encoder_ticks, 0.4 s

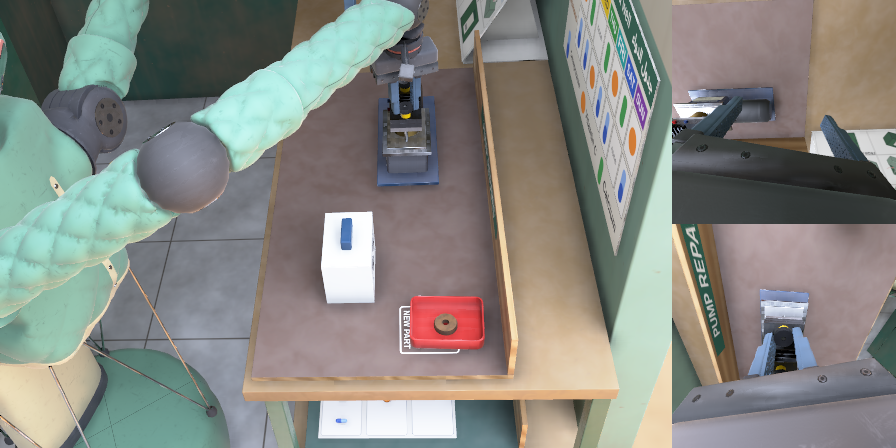R joints 123 -12 -105 69 -52 83 132, 684 388 189, 0 0 -100, -85 -53 0, 25. L joints 16 113 -1 111 117 -96 19, 533 619 238, 0 0 -100, 0 100 0, 110. Torso joints 473. Camera 1005 -724 1125, -27 62 -73, 95 31 -9
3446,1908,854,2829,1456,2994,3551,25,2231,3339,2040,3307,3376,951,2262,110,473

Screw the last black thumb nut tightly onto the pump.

3469,1902,823,2828,1493,2975,3766,0,2230,3339,2042,3307,3376,952,2262,110,473
